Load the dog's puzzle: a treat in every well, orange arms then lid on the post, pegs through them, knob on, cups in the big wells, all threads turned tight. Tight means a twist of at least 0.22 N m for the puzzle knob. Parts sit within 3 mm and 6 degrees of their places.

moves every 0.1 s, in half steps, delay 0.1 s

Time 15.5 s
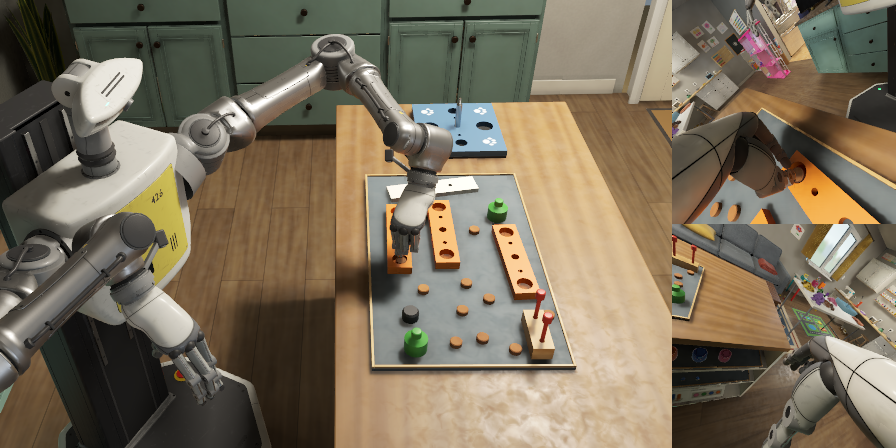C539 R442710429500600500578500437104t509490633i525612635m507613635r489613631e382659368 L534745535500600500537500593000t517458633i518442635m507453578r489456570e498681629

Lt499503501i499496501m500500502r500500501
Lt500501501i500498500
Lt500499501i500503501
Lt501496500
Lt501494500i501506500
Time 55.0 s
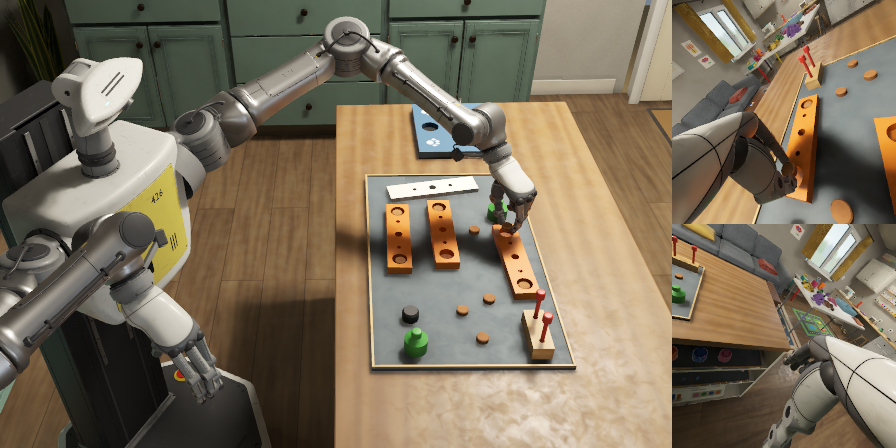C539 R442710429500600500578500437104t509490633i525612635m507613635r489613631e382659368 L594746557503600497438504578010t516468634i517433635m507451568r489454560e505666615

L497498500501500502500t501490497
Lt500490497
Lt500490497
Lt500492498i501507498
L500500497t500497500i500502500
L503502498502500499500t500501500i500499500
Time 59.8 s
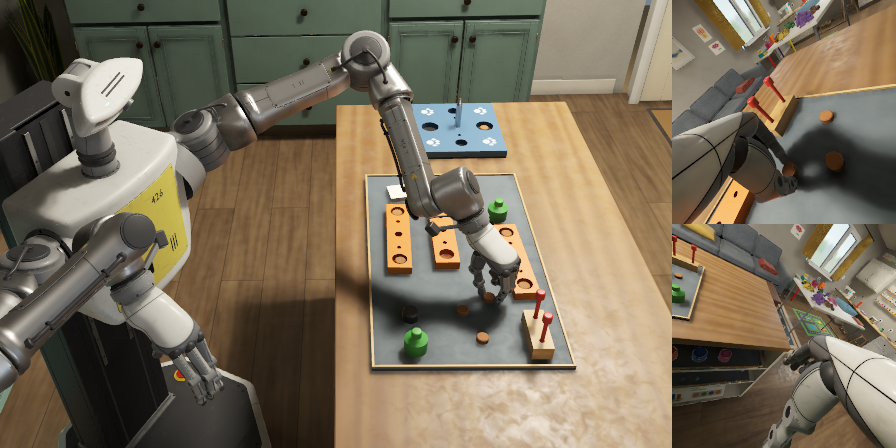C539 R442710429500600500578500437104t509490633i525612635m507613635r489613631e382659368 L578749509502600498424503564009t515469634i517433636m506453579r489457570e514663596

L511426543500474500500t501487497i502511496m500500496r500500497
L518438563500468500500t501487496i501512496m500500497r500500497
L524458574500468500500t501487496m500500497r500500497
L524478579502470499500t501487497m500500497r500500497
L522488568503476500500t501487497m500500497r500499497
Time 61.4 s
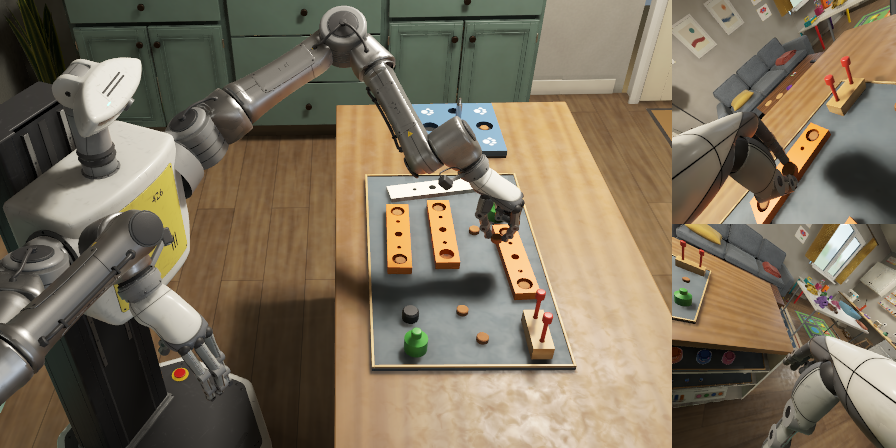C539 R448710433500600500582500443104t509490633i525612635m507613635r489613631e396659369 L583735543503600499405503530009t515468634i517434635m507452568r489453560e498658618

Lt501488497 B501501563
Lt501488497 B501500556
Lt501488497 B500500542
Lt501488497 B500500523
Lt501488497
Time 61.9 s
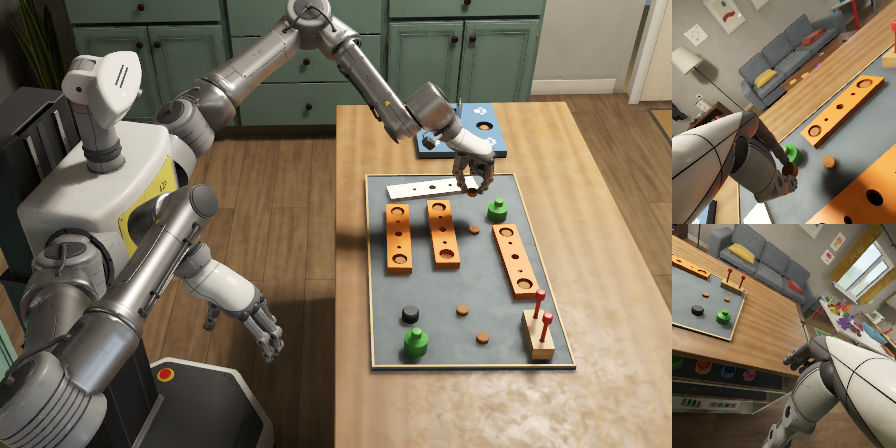C539 R463710448500600500591500459104t509490633i525612635m507613635r489613631e422659374 L576735581503600499401504512009t515468634i517434635m507452568r489453560e480658637

Lt500488497
Lt500488497
Lt500488497
Lt500488497
Lt500488497
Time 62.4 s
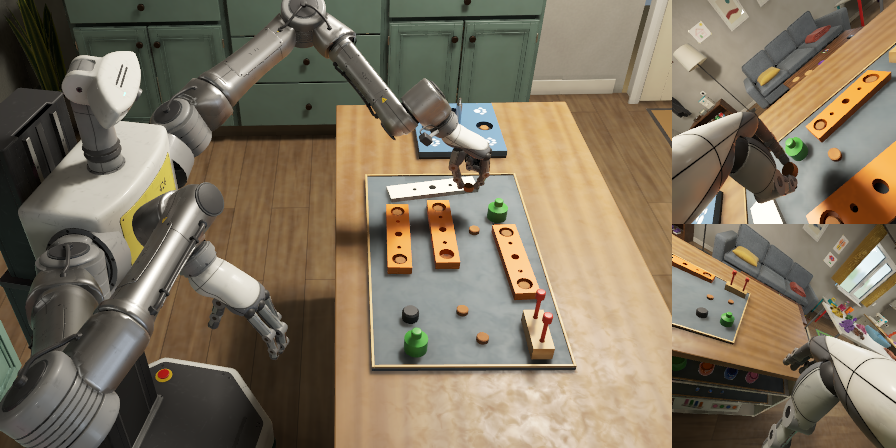C539 R464710448500600500591500459104t509490633i525612635m507613635r489613631e422659374 L576735582503600499401504512009t515468634i517434635m507452568r489453560e480658637

Lt500488497
Lt500488497
Lt500488497
Lt500488497
L499496508t500488497
L500490537500494500500t500488497
L501484570500490500500t500488497
L504480598500488500500t500488497
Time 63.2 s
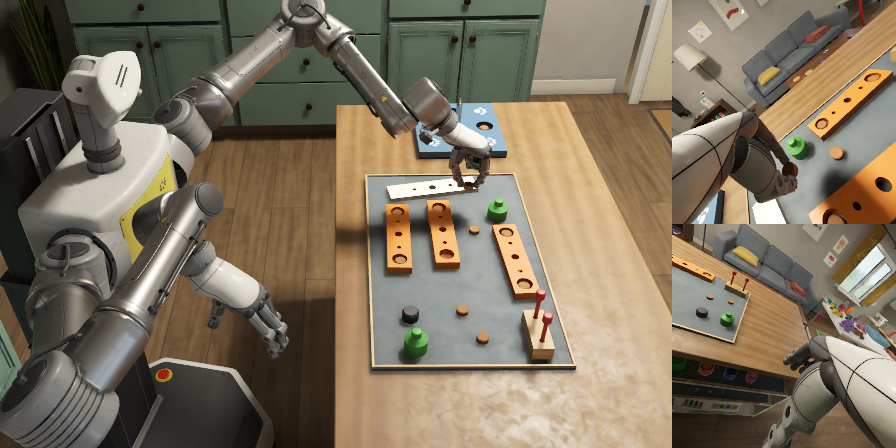C539 R464710448500600500591500459104t509490633i525612635m507613635r489613631e422659374 L576734586503600500400503509009t515468634i517434635m507452568r489453560e478658640

L505478610500486500500t500488497e467500529
L506476614500484500500t500488497e469498525
L506474614500484500500t500488497e471498521
L506474614502484499500t500488497e474500519
L504474615502484499500t500488497i502512496e477500516
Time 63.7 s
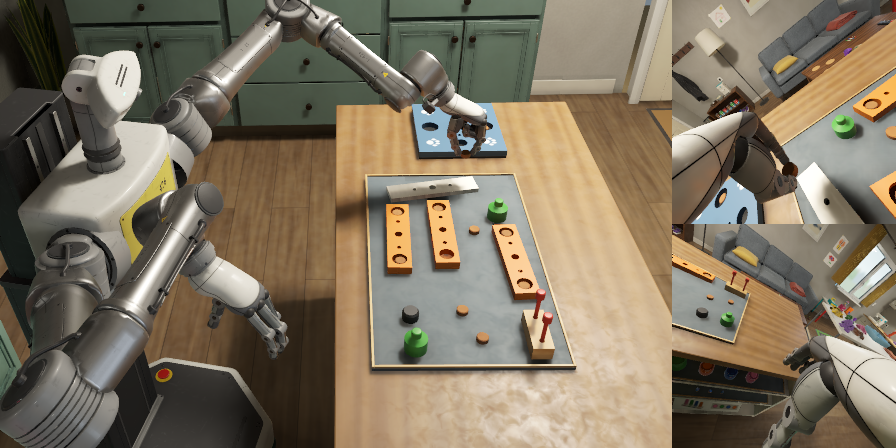C539 R464710448500600500591500459104t509490633i525612635m507613635r489613631e422659374 L578729614503600499400503497009t515468634i517434635m507452568r489453560e468658647

L504476615503484500500t500488497
L506476614503484500500t500488497
L506476614502484499500t500488497
L504476615500484500500t500487497
L504474613500484500500t500487497
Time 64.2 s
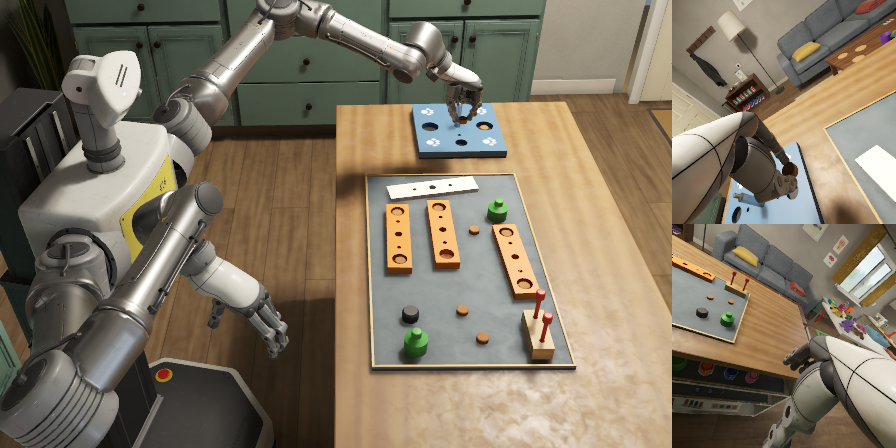C539 R464710448500600500591500459104t509490633i525612635m507613635r489613631e422659374 L579724644503600500402503483009t515468634i517434635m507452568r489453560e464659650

L506474614502484499500t500487497e514500492
L506474614502484499500t500487497
L506478614503484500500t500487497
L506490614503484500500t500487497
L507510609502484499500t500487496
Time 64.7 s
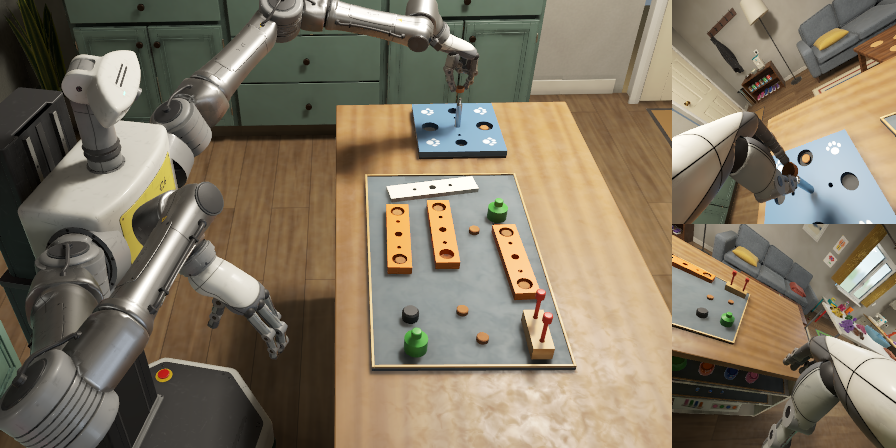C539 R464710448500600500591500459104t509490633i525612635m507613635r489613631e422659374 L581718674503600500405503470009t515469635i517434635m507452568r489453560e470662648

L505544593502484499500t500487496
L503576569504484499500t500487496
L500600542504484499500t500488497e535548487
L498604518502486499500t500488497e528540487
L498590504502488499500t500488497e523534491
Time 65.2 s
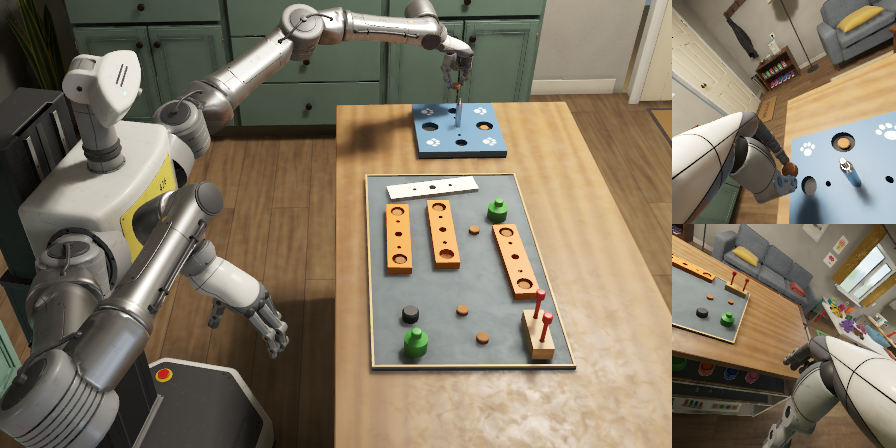C539 R464710448500600500591500459104t509490633i525612635m507613635r489613631e421659374 L582735693503600501410503457009t515468634i517434635m507452568r489453560e479672644

L499566498t500487497
L498534497t500487497
Lt500487497
Lt500487497
Lt500487497
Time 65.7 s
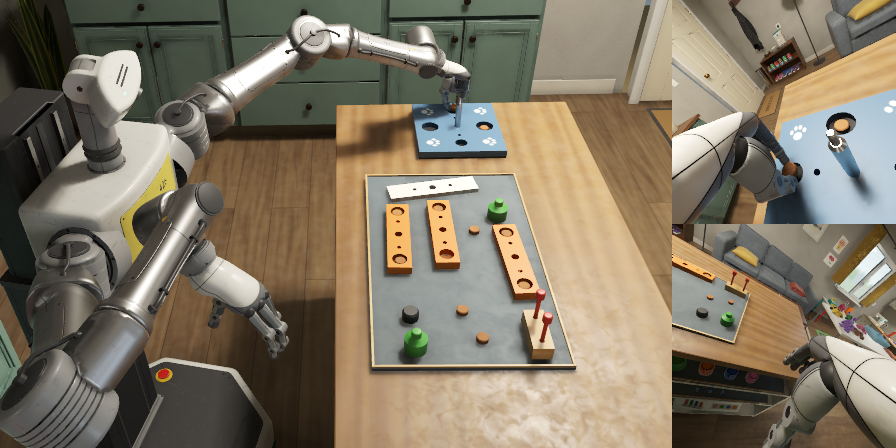C539 R464710448500600500591500459104t509490633i525612635m507613635r489613631e421659374 L582747693503600501412504453010t515469635i517434635m507452568r489453560e480676644

Lt500487497
Lt500487496
L498496497t500487496
L497496495500498500500t500487496
Lt500487497
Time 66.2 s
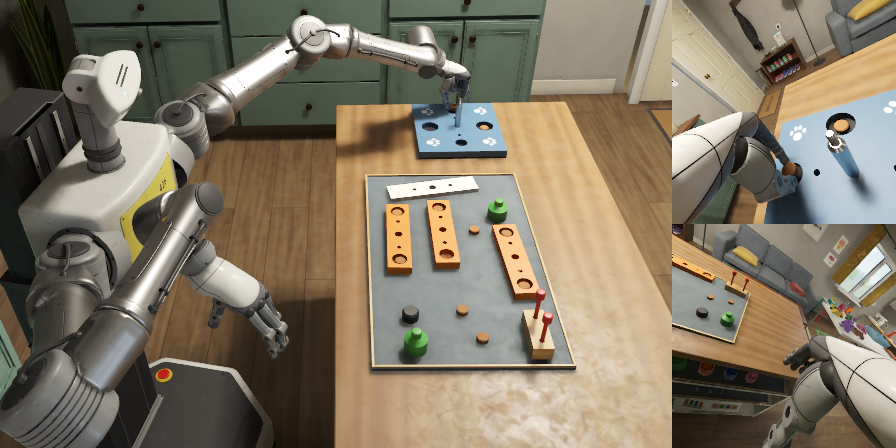C539 R464710448500600500591500459104t509490633i525612635m507613635r489613631e422659374 L582747693503600501412503453009t515468634i517434635m507452568r489453560e480676644

Lt500488497
Lt500488497
Lt500489497i502510497
L497500500t500495499i501505499
L498502501t500501500i499500500
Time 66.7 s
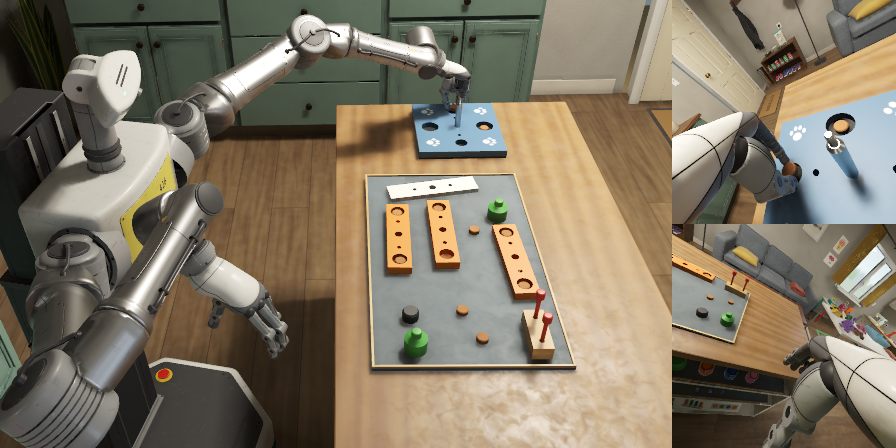C539 R464710448500600500591500459104t509490633i525612635m507613635r489613631e422659374 L582747693503600501412503453010t515469634i517434635m507452568r489453560e480676644

L498504501i500499500
L497500500i500499500
Lt500501500
Lt500502500i500498500
Lt499505499i499494499m500500502r500501502
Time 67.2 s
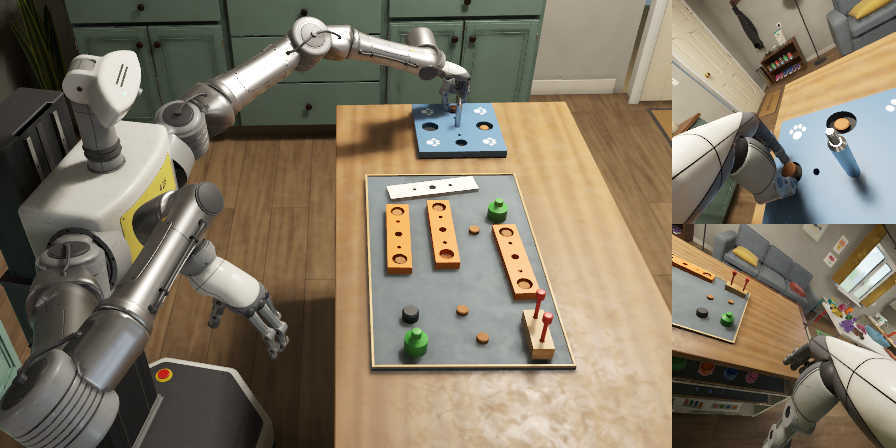C539 R464710448500600500591500459104t509490633i525612635m507613635r489613631e422659374 L582748693503600501412503453013t515471635i517432636m507452568r489453560e481677644

Lt499507500i499490500r500502505
L498474497t499508500i500489500m500501507r500501505
L498442497t499505500i500493500m500501504r500501506
L496408491t500502500m500500507r500501506
L494392482m500500506
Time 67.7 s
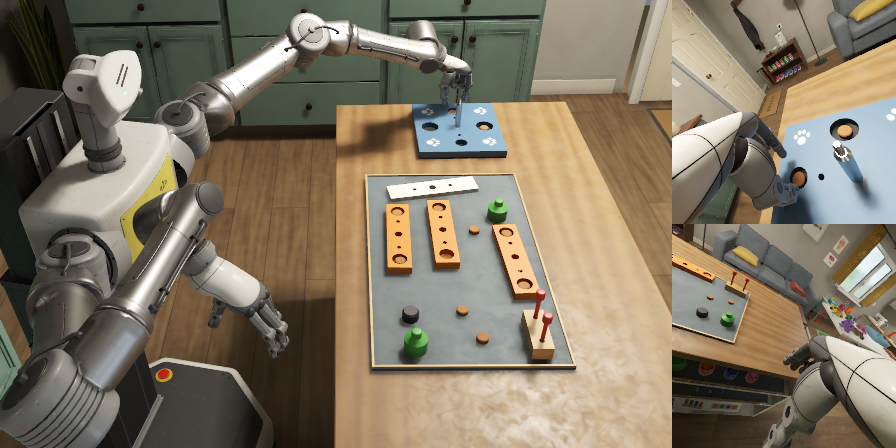C539 R464710448500600500591500459104t509490633i525612635m507613635r489613631e421659374 L582738693503600501412504453027t514479634i516420635m507453574r489455568e479672644

L491394457m500500506r500501504e472440503
L488412432r500501502e463442510
L487442406e457460519
L485470393
L486494384
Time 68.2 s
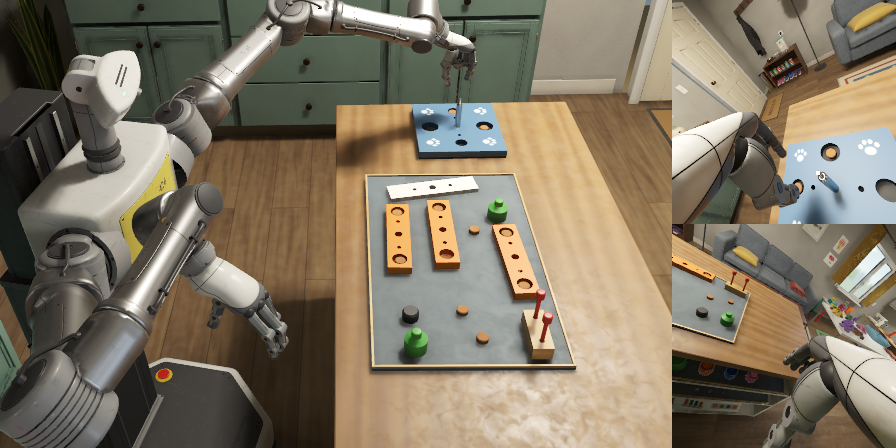C539 R464710448500600500591500459104t509490633i525612635m507613635r489613631e422659374 L580720675504600502412504453027t514479634i516420635m507453580r489457571e468660648

L485508380
L485514380498502501500
L484514378e503490493
L484514381e511488487
L483514380e517486483
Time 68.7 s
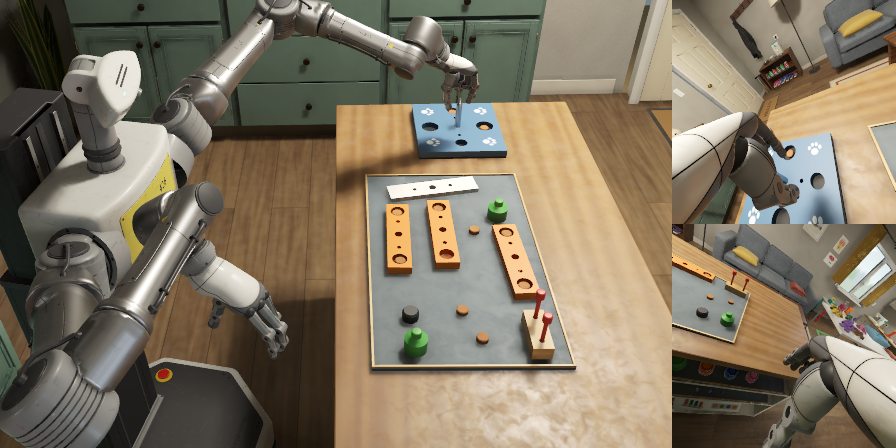C539 R464710448500600500591500459104t509490633i525612635m507613635r489613631e422659374 L577723646504600502412504453027t514479634i516420635m507453580r489457571e465658649

L485514380
L486514382
L485514383
L485514383
L485512383e542488460
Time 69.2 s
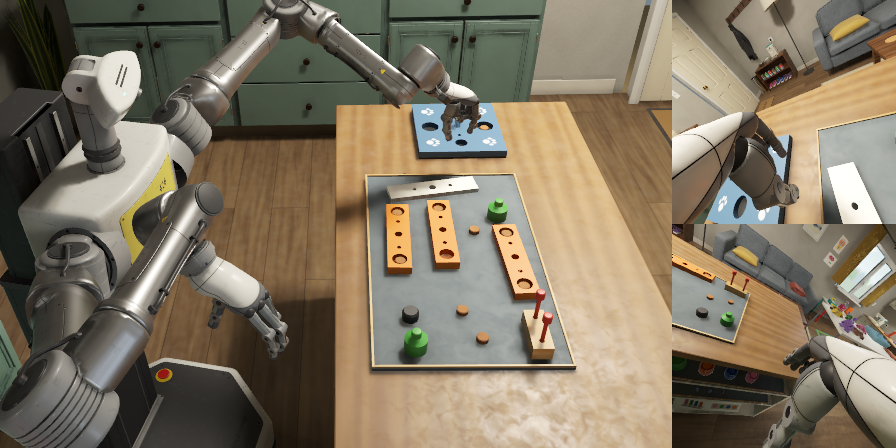C539 R464710448500600500591500459104t509490633i525612635m507613635r489613631e422659374 L574726616504600502412504453027t514479634i516420635m507453580r489457571e471656644

L484512381e547484452
L484512381
L485512383
L486514384
L486512384e553492433
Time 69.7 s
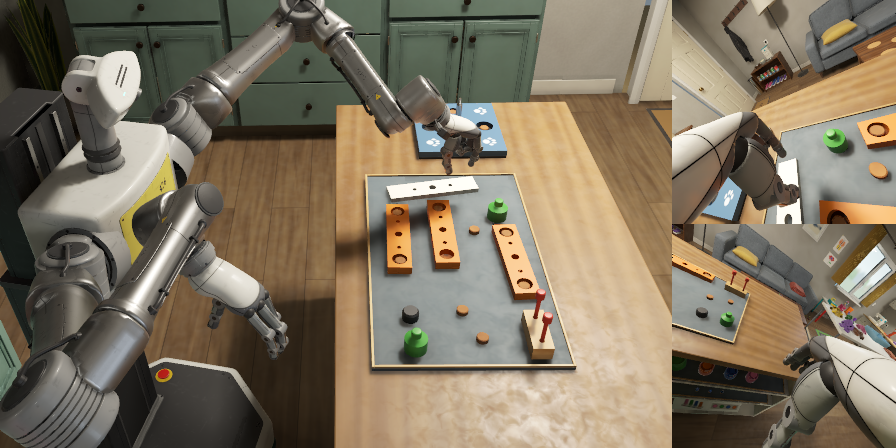C539 R464710448500600500591500459104t509490633i525612635m507613635r489613631e422659374 L571730586503600502412504453027t514479634i516420635m507453580r489457571e483653632

L485512383e551488424
L486510384e549490421
L484512386e549498418
L484512386e547500415
L486514384500500500500e546504410
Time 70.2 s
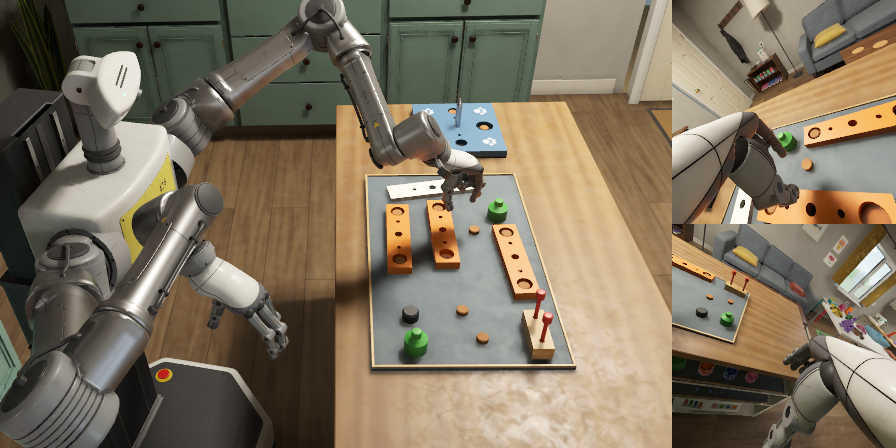C539 R464710448500600500591500459104t509490633i525612635m507613635r489613631e422659374 L568734556503600502412504453027t514479634i516420635m507453580r489457571e495651612

L486512384e541506406
L485512383e536508403
L484510386e530510402
L484512386e528514399
L486514387e524518396
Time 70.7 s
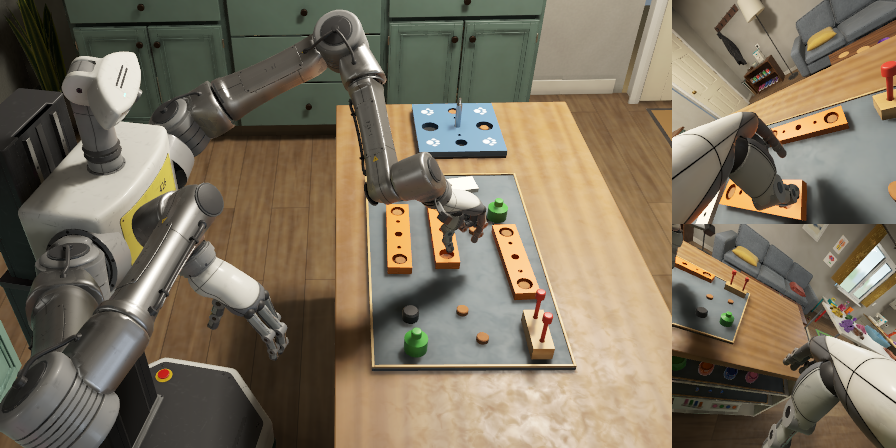C539 R464710448500600500591500459104t509490633i525612635m507613635r489613631e422659374 L564737526503600502412504453027t514479634i516420635m507453580r489457571e503653588

L486520387e520524397
L487526389e515530398
L489536412e513536415
L491548440e511540436
L495540469
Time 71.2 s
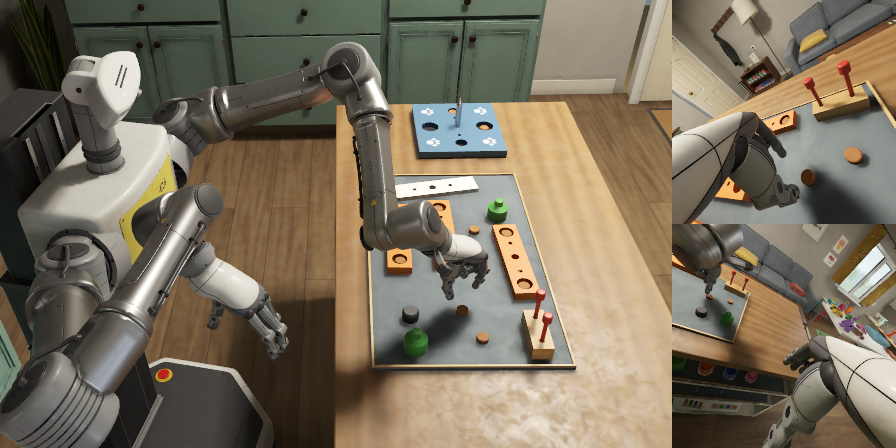C539 R464710448500600500591500459104t509490633i525612635m507613635r489613631e422659374 L562746501503600502412504453027t514479634i516420635m507453580r489457571e507660565

hold
L498500501
hold
hold
hold
